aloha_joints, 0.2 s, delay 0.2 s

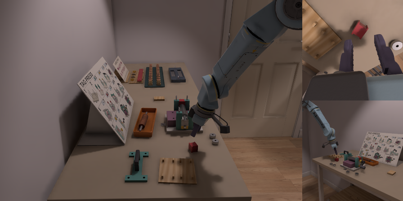R joints -13 42 -8 104 28 25 -52, 617 90 87, 25 14 -96, 39 -92 -3, 34. Torso joints 582. Base. Camera 127 605 529, 76 -51 -41, -57 -82 -3
[-0.228, 0.739, -0.147, 1.820, 0.489, 0.428, -0.910, 0.47, 0.582, 0.000, 0.000, 0.000]

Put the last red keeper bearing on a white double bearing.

[-0.503, 0.910, -0.535, 1.594, 0.372, 0.894, -0.302, 0.47, 0.581, 0.000, 0.000, 0.000]
